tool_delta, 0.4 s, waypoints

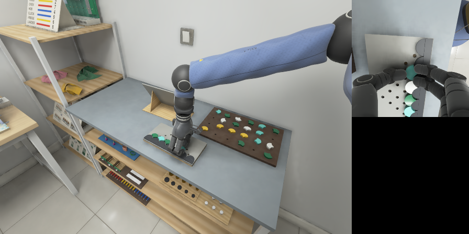R 27 603 521, -1 100 -2, -56 -3 -83, 14, tips 0 -20 159, 15 17 161, -15 17 160. Camera 629, 0 62 78, 100 0 0

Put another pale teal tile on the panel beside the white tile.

R501500494500500500505t500497500i500503500m500503500
